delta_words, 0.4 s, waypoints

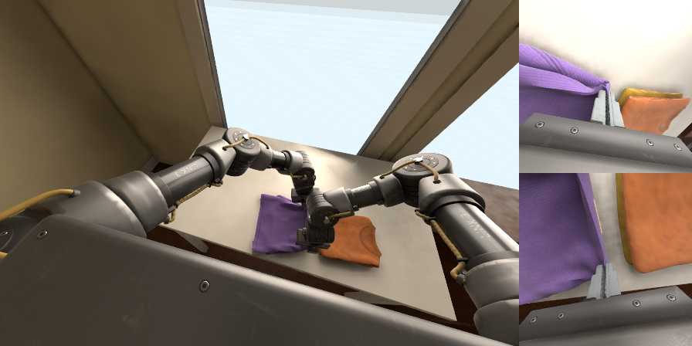R 194 729 171, 8 100 4, 98 -7 -16, 4. L 217 731 334, 28 95 -10, 94 -30 -14, 3. Base. Head 14 54. Camera 783, 0 81 58, 100 0 0

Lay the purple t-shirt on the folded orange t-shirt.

R right 6 down 15 near 1 tipright 1 open 1 L right 6 down 14 tipright 1 open 1 B500500500
